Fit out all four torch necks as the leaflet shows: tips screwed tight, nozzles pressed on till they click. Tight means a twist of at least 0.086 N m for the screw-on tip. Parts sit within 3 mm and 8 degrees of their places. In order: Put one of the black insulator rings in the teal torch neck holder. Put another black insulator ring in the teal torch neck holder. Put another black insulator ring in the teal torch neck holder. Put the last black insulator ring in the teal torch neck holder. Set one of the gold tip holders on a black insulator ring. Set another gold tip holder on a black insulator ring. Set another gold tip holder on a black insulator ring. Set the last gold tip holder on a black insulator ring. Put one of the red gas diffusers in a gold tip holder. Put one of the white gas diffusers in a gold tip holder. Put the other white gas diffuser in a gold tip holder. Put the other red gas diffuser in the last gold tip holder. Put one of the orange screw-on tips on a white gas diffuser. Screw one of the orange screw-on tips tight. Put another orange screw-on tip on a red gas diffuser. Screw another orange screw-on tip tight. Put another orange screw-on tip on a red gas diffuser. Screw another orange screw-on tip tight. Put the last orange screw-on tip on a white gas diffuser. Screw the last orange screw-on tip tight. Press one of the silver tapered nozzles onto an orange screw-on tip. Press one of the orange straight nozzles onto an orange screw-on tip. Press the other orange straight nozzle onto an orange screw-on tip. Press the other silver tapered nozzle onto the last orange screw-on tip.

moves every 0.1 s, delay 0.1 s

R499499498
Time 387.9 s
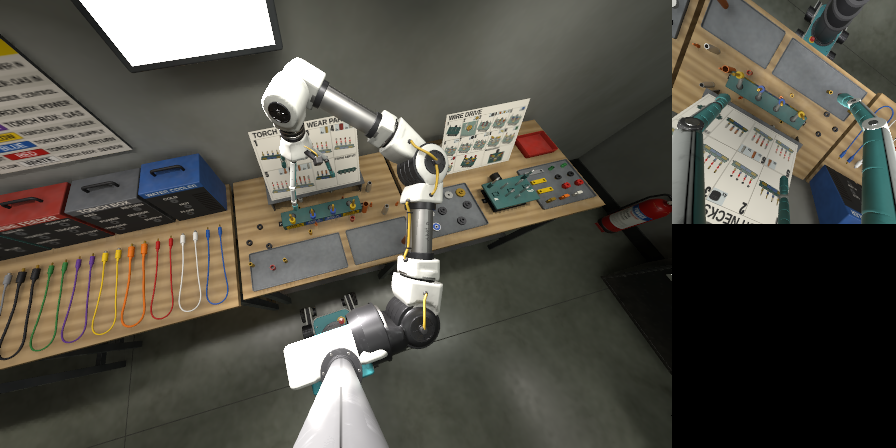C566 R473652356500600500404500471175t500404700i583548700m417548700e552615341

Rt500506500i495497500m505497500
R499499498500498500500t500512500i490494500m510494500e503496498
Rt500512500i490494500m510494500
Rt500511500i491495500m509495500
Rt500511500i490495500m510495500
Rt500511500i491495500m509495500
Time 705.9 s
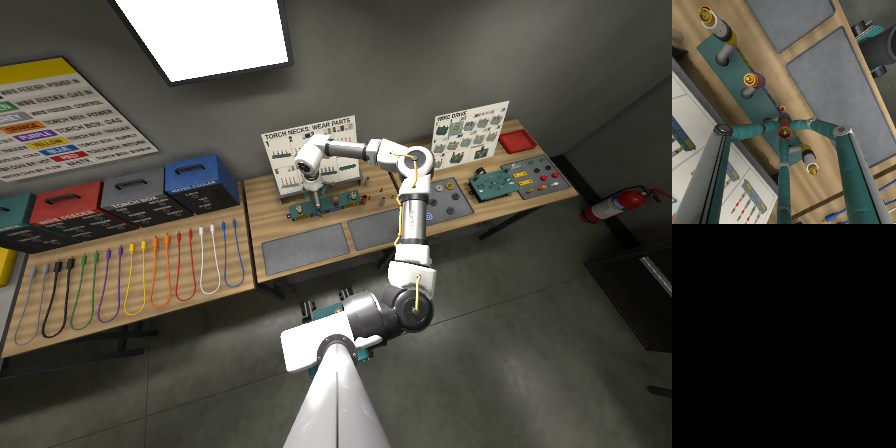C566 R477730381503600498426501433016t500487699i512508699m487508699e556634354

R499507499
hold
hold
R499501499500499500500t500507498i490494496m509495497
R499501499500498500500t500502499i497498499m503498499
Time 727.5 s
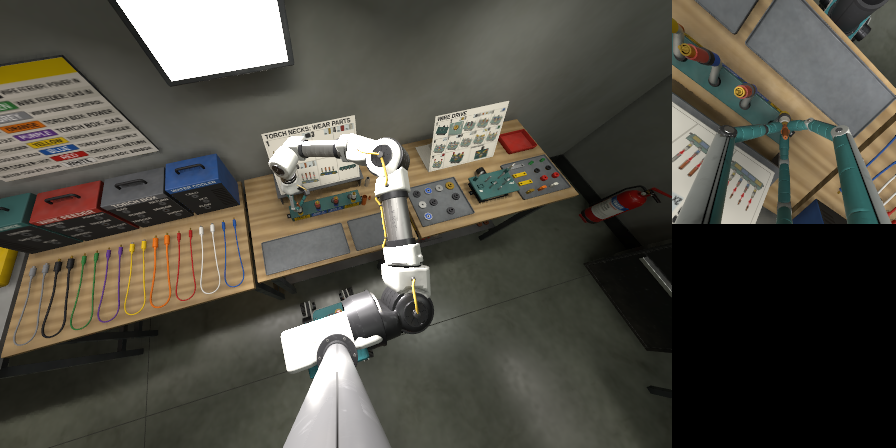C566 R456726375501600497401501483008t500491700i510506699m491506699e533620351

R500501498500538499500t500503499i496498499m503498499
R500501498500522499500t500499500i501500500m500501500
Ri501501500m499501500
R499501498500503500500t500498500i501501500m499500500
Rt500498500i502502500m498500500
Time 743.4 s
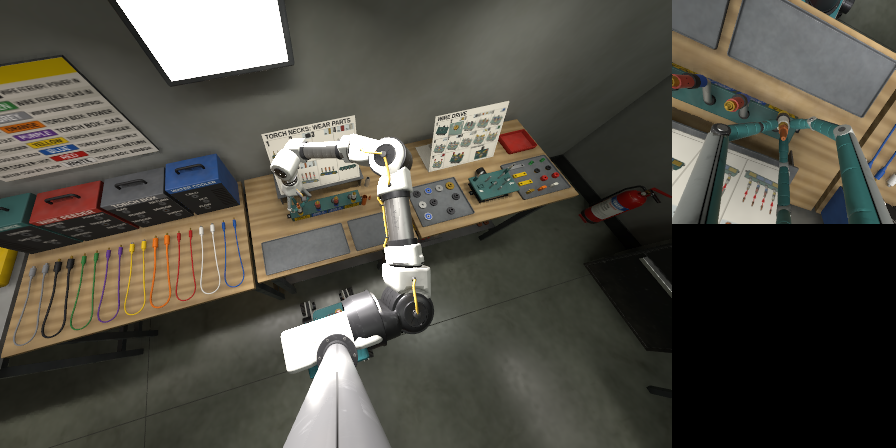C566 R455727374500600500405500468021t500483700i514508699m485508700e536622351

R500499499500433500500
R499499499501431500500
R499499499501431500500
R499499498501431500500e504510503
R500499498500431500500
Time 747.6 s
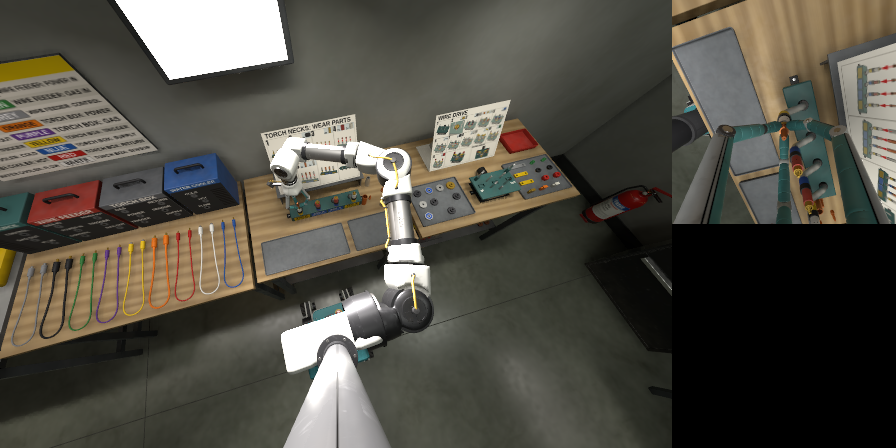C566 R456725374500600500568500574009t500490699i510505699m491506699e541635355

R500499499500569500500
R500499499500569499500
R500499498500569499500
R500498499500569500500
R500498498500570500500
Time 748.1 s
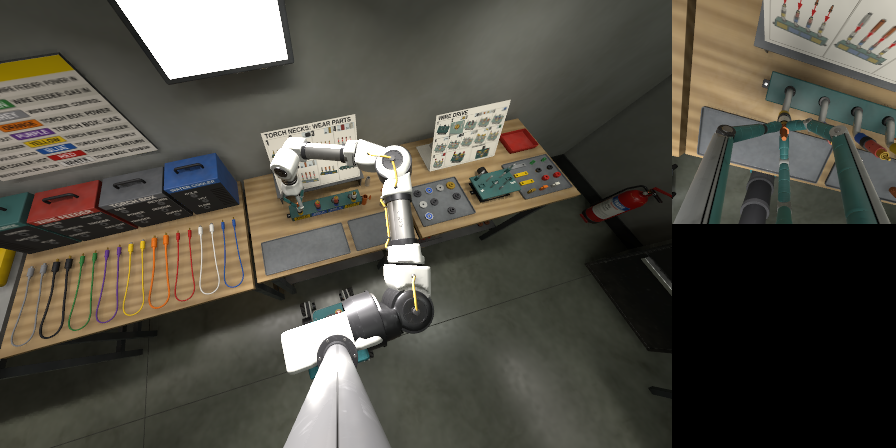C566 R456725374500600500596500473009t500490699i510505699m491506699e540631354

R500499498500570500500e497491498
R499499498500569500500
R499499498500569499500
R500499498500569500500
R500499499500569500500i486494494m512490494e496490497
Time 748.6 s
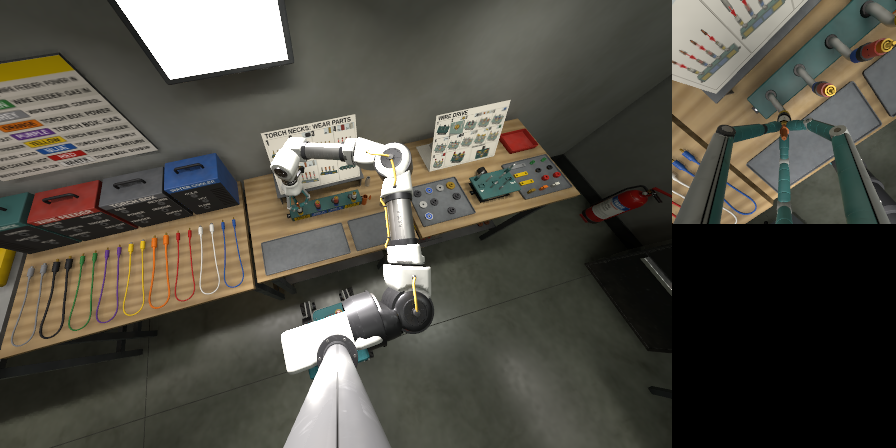C566 R456725374500600500539500408008t500490699i510505699m491506699e539627353

R500498498500569500500
R499499499500569499500
R499499498500569500500
R499499499500569500500
R500498498500569500500e498494498
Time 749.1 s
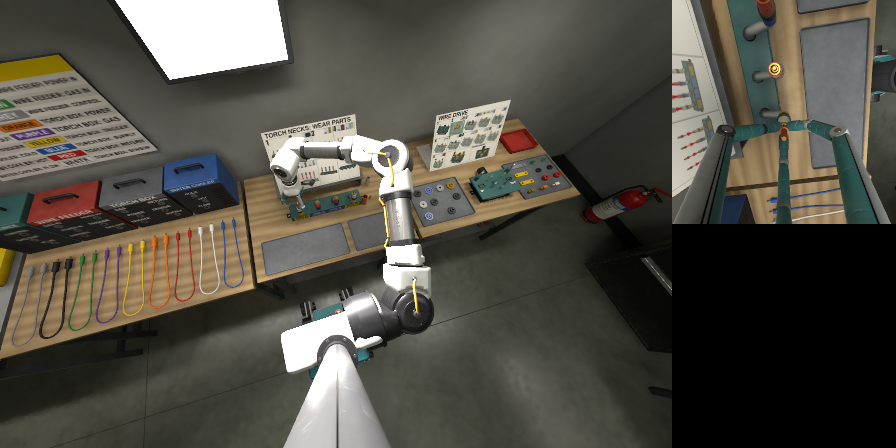C566 R456725374500600500443500418008t500489699i509505699m491505699e537622351

R499498499500568500500
R499498499500563500500
R499498499500554500500t500509497i490495496m510493496
R499498498500537500500t500503499i496498499m503498499
R499499499500521500500t500499500i500501500m499500500
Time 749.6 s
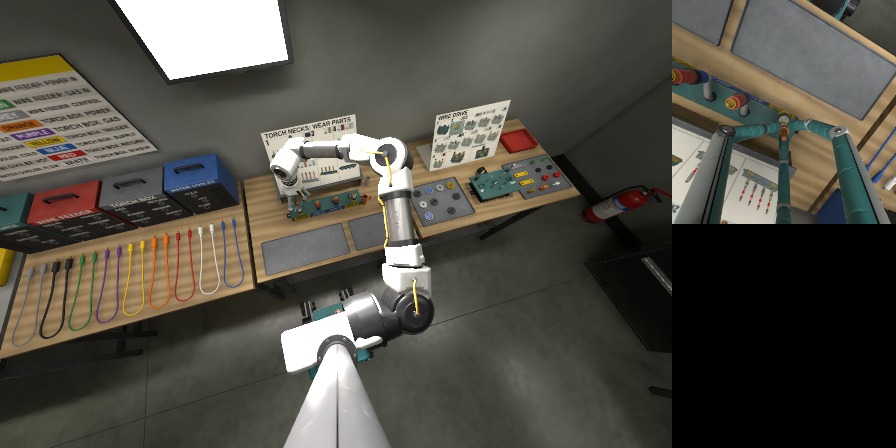C566 R456725374500600500400500493009t500489699i510505699m490505699e535619350

Rt500499500i501501500m498500500
R500499499500503500500t500498500i501501500m498500500
Rt500498500i502501500m498501500
Rt500497500i503502500m497502500
R499499498t500497500
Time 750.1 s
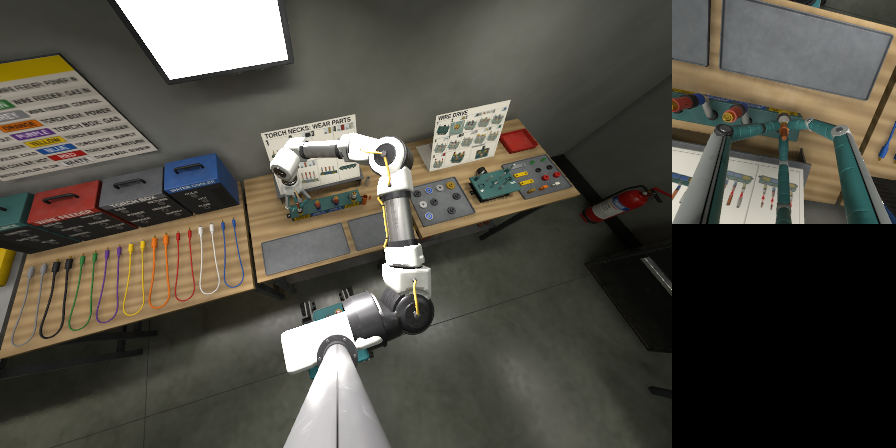C566 R456725374500600500400500506015t500486700i512507699m488507700e535618350

Ri501501500
R499499498500492500500
R499499498500477500500
R500499499500460500500m500501500
R500499499500445500500i501500500
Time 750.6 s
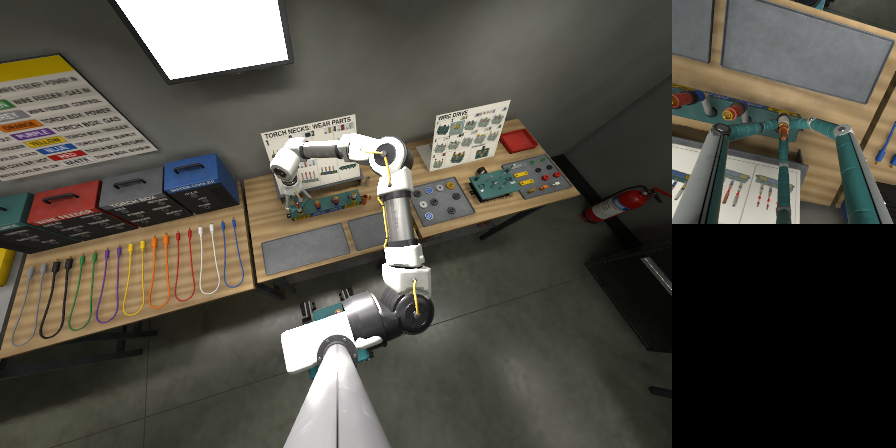C566 R456725374500600500400500492020t500484700i514508699m486508700e536620350

R500499499500437500500
R499499498500433500500
R499499499501432500500
R499499499501432500500
R500499499501432500500
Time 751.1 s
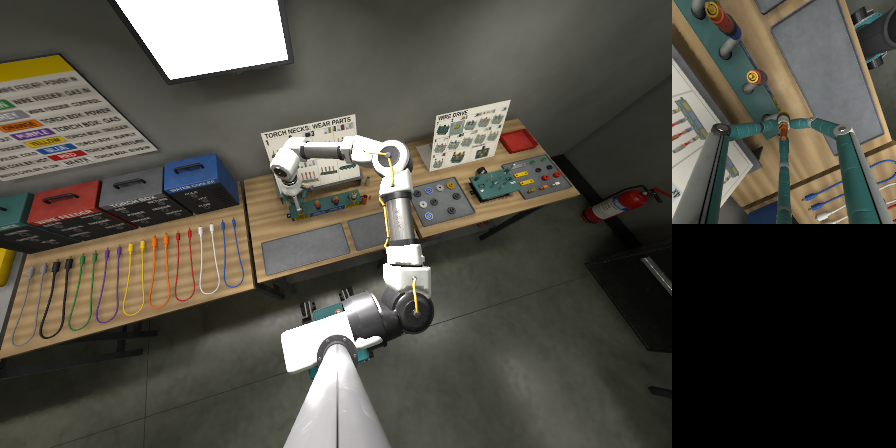C566 R456725374500600500454500411021t500483700i515508699m486509700e538626352

R499499498500432500500
R500499498500435500500
R499499499500441500500e502508502
R500499499500455500500t500505500i496498500m504497500
R499498499501472500500
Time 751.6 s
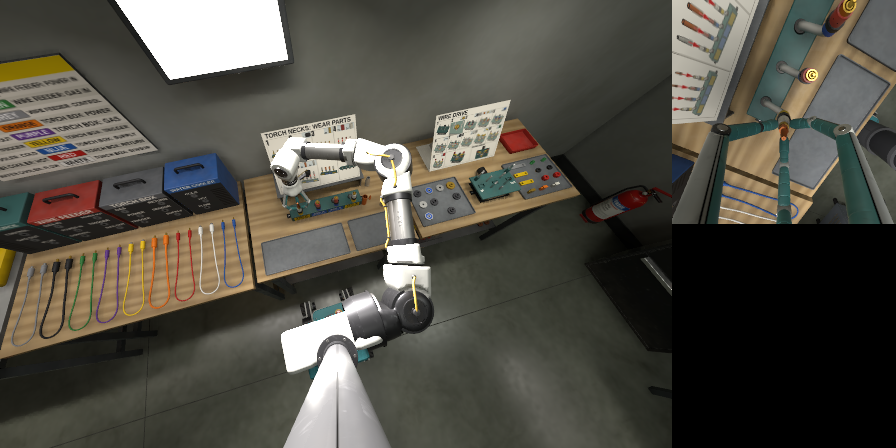C566 R456725374500600500540500409018t500485700i514508699m486508700e540630353

R499498498501486500500t500505500i496498500m504497500
Rt500505500i496498500m505497500
Rt500501500i496498500m501500500
Rt500503499i497499499m503498499
Rt500507497i492496497m509495496
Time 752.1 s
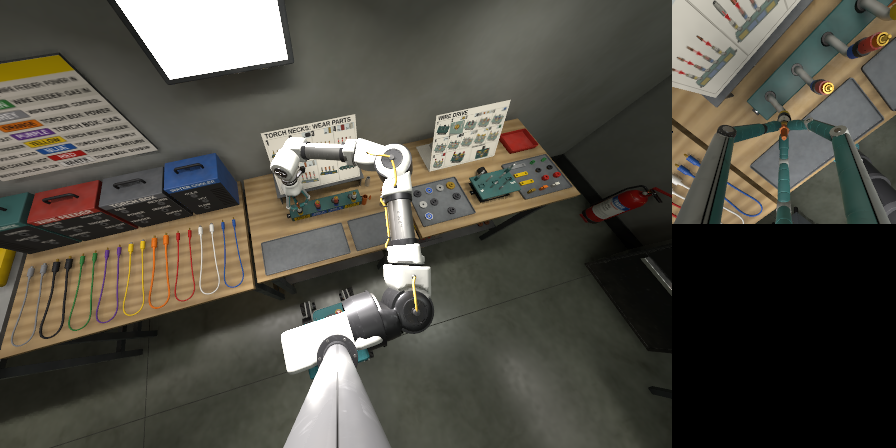C566 R456725374500600500551500414009t500489699i510506699m490505700e540630353

Rt500509496i490495495m511494495
R499499499500502500500
R500499498500514500500i491494496
R500499498500529500500
R500499498500544500500
R500499499500554500500
R500498499500560500500t500509497i489496496m510493496
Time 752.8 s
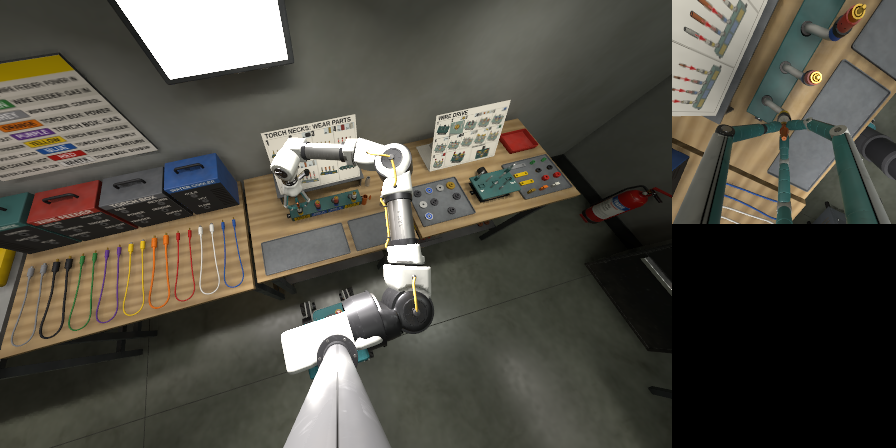C566 R456725374500600500503500400009t500489699i510505699m491506699e540628353

R500499499500561500500m510492496
R500499498500557500500e496490497
R499498498500549500500i489495496m511491495
R499498498500534500500t500509497i488495496
R499498498499519500500t500510497i487495495m511490495
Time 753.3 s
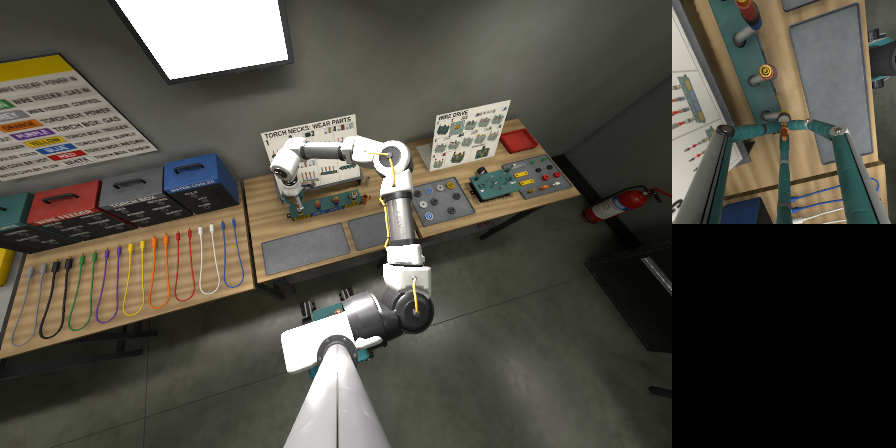C566 R456725374500600500439500421009t500489699i510504699m491506699e538624352

R500499498500508500500t500511497i486495495m512490495
Rt500511496m512489494
hold
Ri485495495
hold
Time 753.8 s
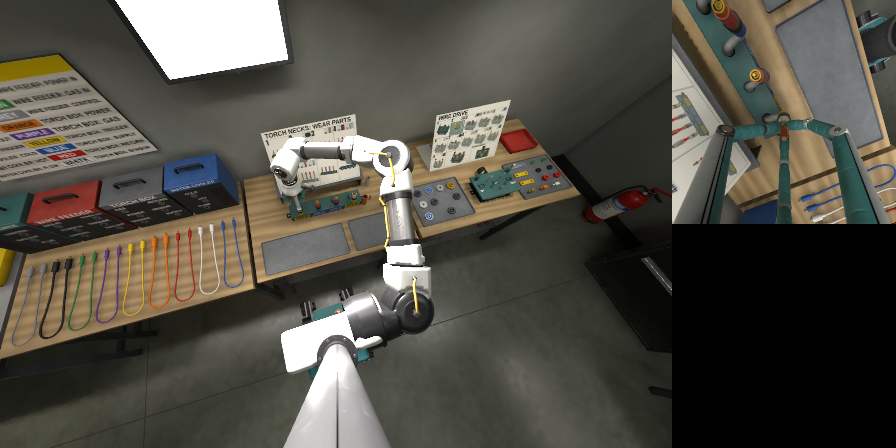C566 R456725374500600500434500425009t500490699i510504699m491506699e538624351

hold
R499498498500507500500t500517494i478491491m519484490
R499498499500514500500t500523491i471487486m526480486
R499498499500522500500m527480485
R499498498500527500500i471487486
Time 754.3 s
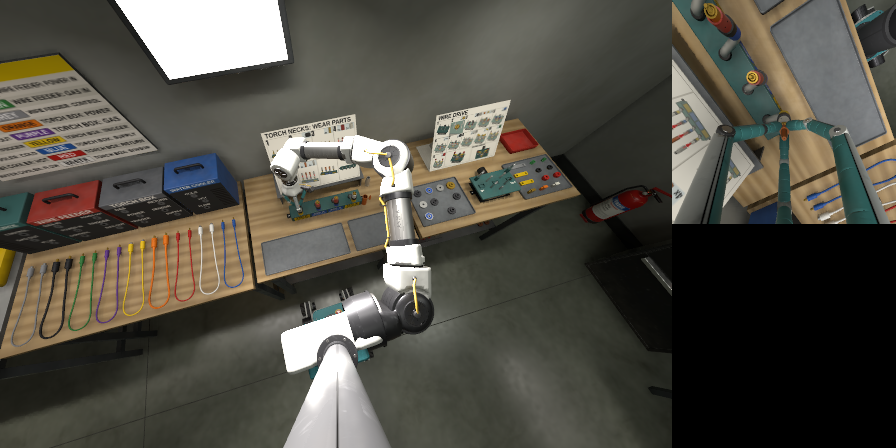C566 R456725374500600500425500434008t500490699i510504699m492506699e538624351

R499498498500529500500i470487486
R499498498500530500500
R499498498500530500500i470488486m525479486
R500498498500530500500
R500498498500531500500i468490486m523477486
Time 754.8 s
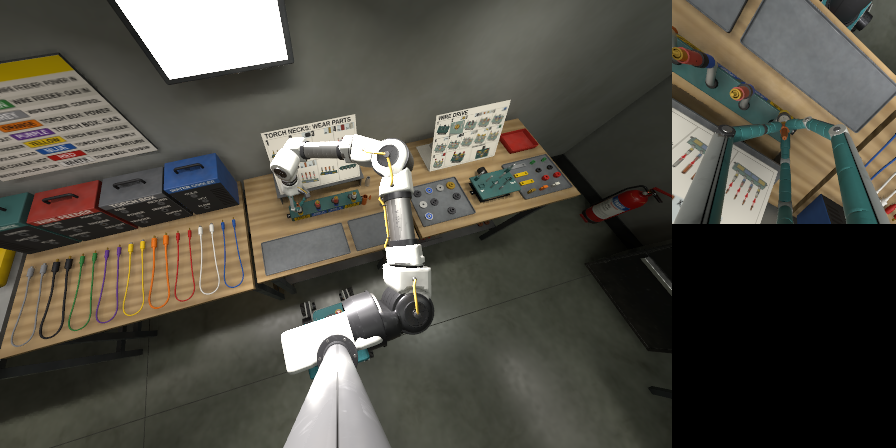C566 R456725374500600500404500471008t500490699i511502699m493507699e537622350

R499498497500530500500
R499498497500528500500i467492486m522475486
R499498497500524500500
R499498497500517500500i466494485m520473486
R499498497500510500500
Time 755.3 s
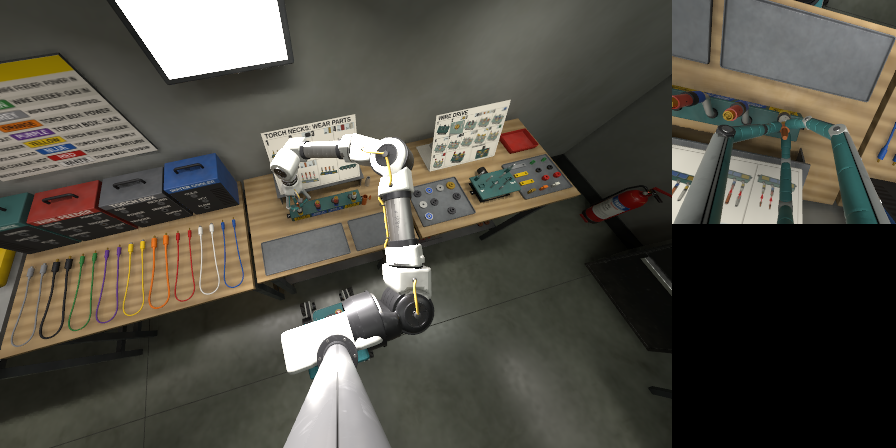C566 R456725374500600500400500510008t500490699i511502699m494507699e536620350

R499498497500505500500
Ri465495485m520472485
hold
Rt501522491m519471485
hold
Rt501522491i464496485m519470485
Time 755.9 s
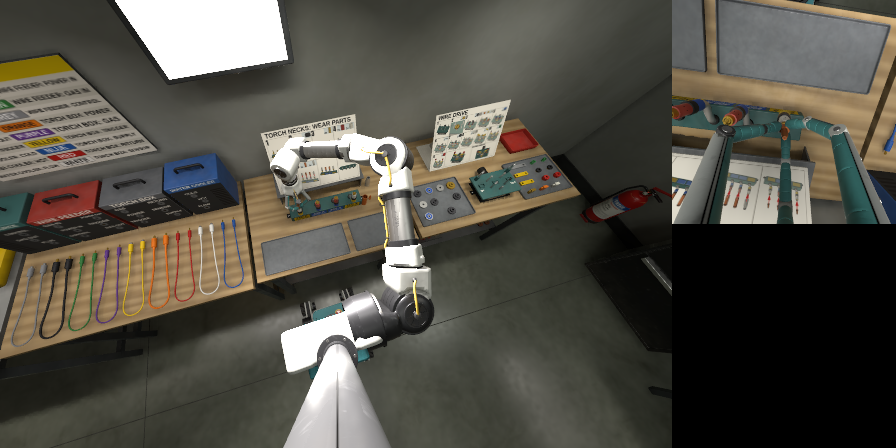C566 R456725374500600500401500513008t500490699i511502699m493507699e535619349

Rt500512496i483496494m512487494
Rt500501500i500499500m501500500
Rt500499500i501501500m499500500
Rt500499500i501501500m498500500
R499499498t500499499i501502499m498500499
Rt500498499i502502500m498500499
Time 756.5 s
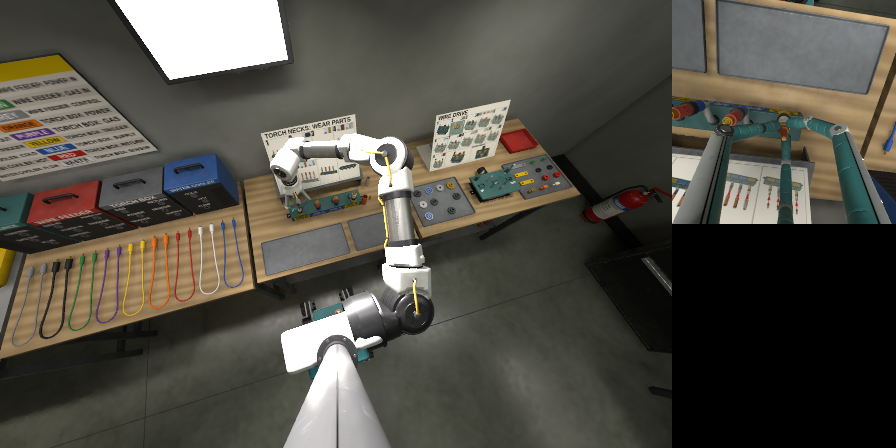C566 R456725374500600500401500513014t500487699i513503699m491509700e535619350

Rt500494499i504504500m493502499
Rt500494500i503504500m493501500
Ri502504501
Rt500499501
hold
Rm500499501
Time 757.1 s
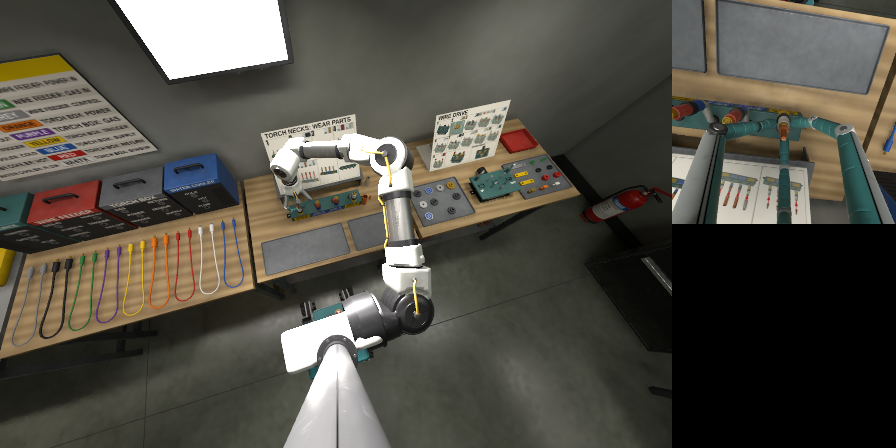C566 R456725374500600500401500513026t500480700i517509700m483509700e535619350

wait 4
Re507518507
Re512531511
Re515541513
Re515541511
Re511544510
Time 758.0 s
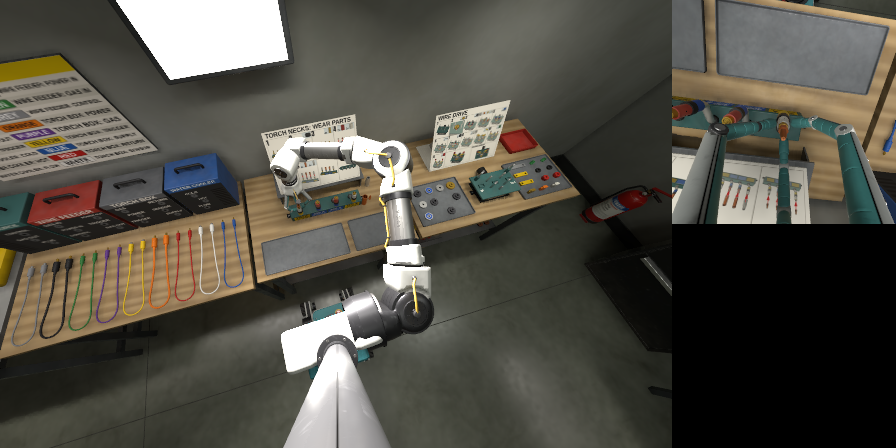C566 R456725374500600500401500513026t500480700i517509700m483509700e540630353

hold
hold
hold
Re505558505
Re505570505
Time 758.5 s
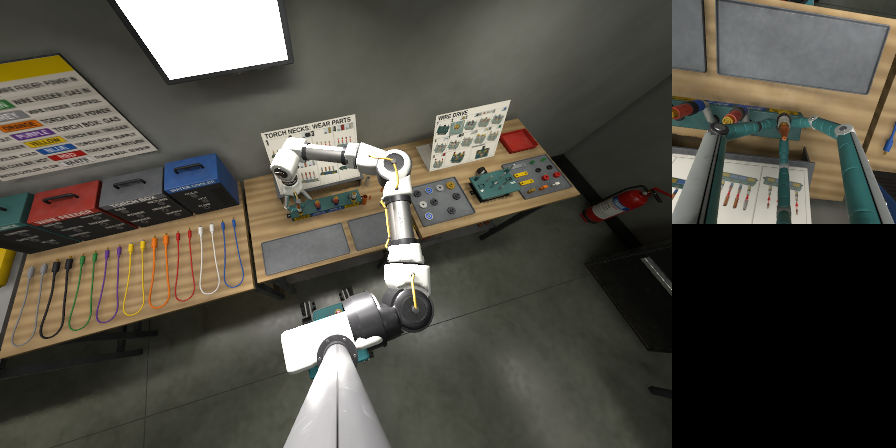C566 R456725374500600500401500513026t500480700i517509700m483509700e542640355

hold
hold
hold
hold
hold
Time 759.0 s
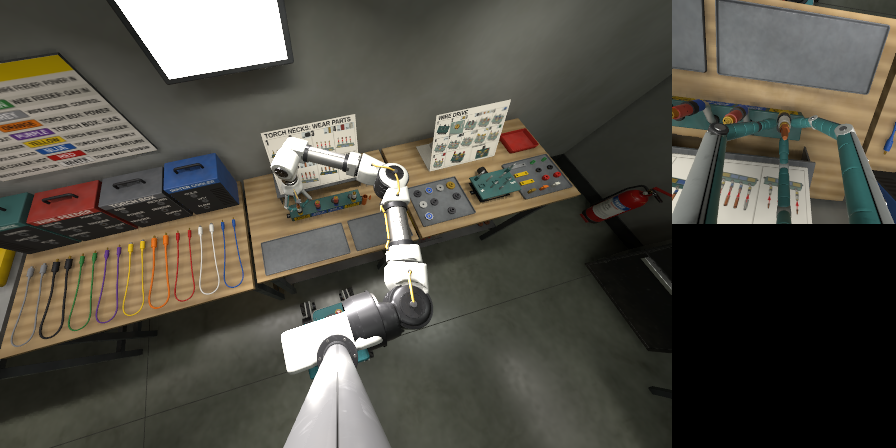C566 R456725374500600500401500513026t500480700i517509700m483509700e543654356

hold
R499498499
R499491499t500498500i502502500m498502500
R500483499500499500500
R501470499500495500500
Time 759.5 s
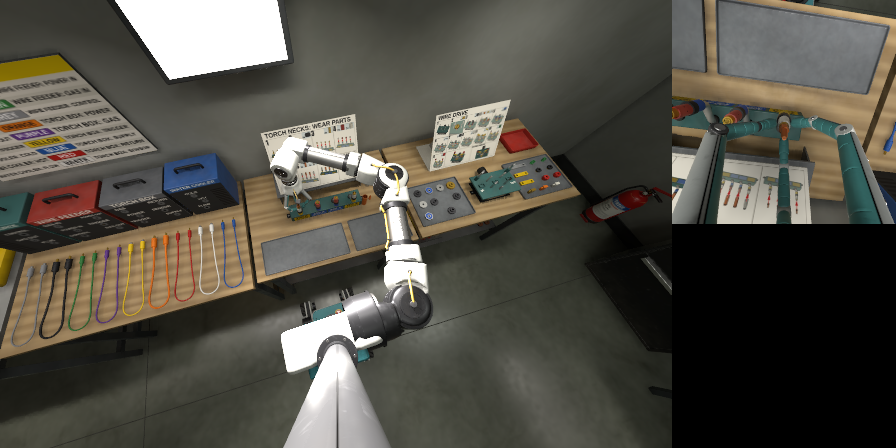C566 R456724374500600500401500513028t500479700i518510700m482510700e543653356

R505459500500489500500
R516451505500481500500
R528449509500474500500
R543457515500468500500
R553468518500463499500
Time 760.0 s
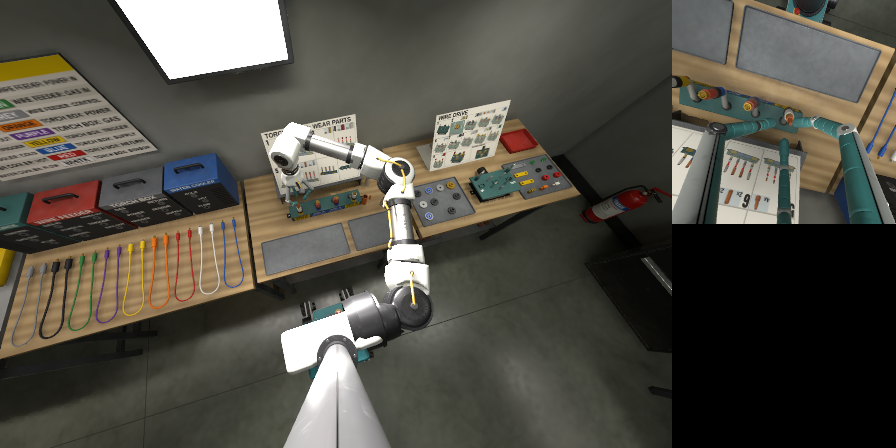C566 R464705377499600500401500485031t500478700i519511700m481511700e550645355

R559482521500459499500
R562492522500456499500
R563502523500453499500
R563508523500452500500
R562514522500450499500
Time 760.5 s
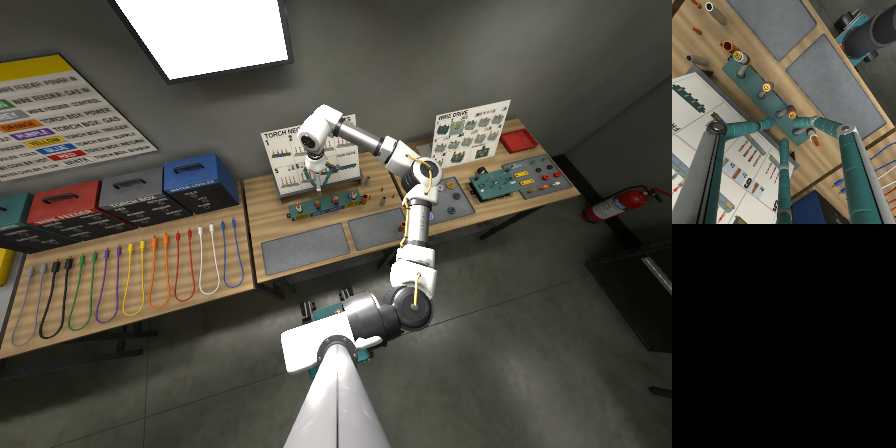C566 R487701385500600500425500434031t500478700i519511700m481511700e570645352

R560518521500449500500
R559522521500447499500
R558525521501447500500
R556530520501448500500
R554533519501449500500
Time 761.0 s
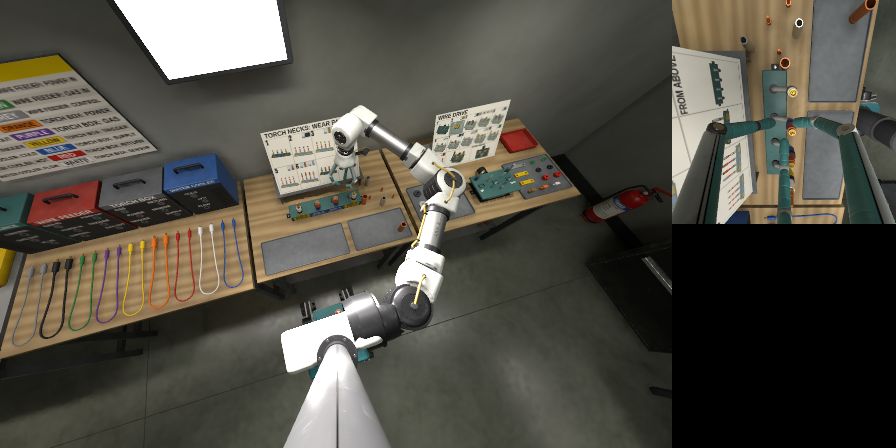C566 R512710395499600500489500401031t500478700i519511700m481511700e587651345

R552538518501450499500
R550541518501452499500
R546545516500454499500
R543548515500457500500
R537552512500461500500
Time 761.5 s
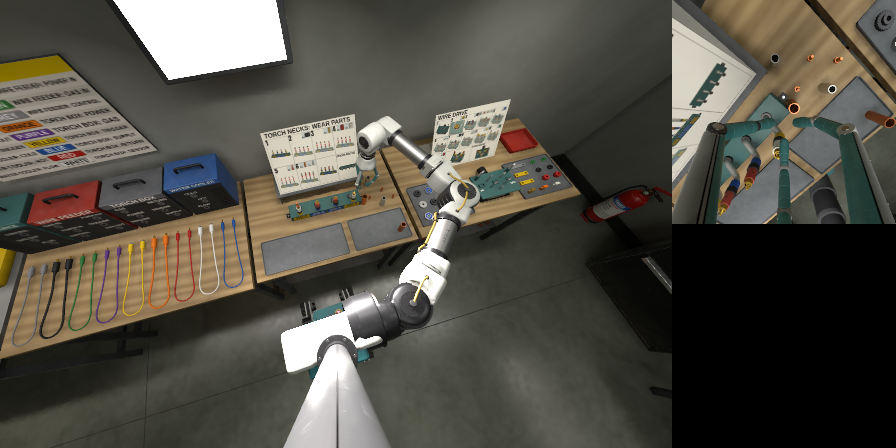C566 R533727403500600499556499417031t500478700i519511700m481511700e596657339

R530553510501466500500
R521549506501473500500
R513542504501479500500
R506532501501486500500
R502522500501491500500
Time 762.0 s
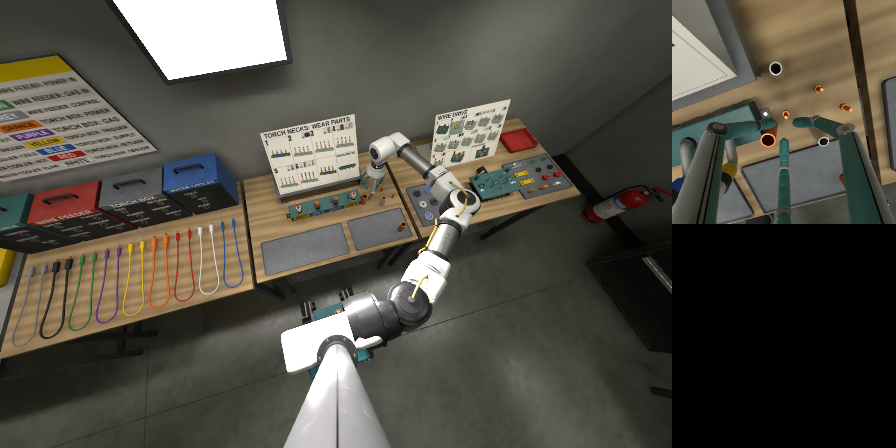C566 R544748406500600499585500448031t500478700i519511700m481511700e598664336

R500512499
hold
R499500498500499500500
hold
hold
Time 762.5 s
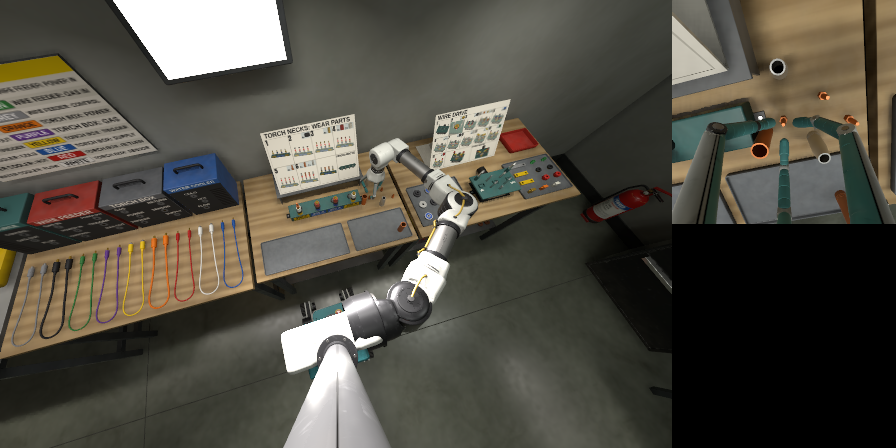C566 R544753407500600500588500453031t500478700i519511700m481511700e598666336

hold
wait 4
R499502499501512500500e499499501
R499506499501522500500
R499512499500525500500
R499517499500521500500
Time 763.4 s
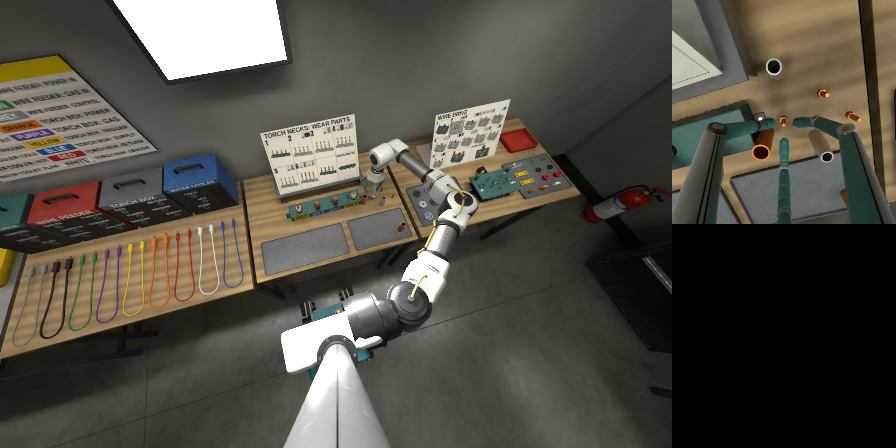C566 R544754407500600500581500441031t500478700i519511700m481511700e597666337

R499521499500513500500
R499522499
R500517498
R500513499t500503500i497498500m503498500
R499507499t500505500i495497500m505497500
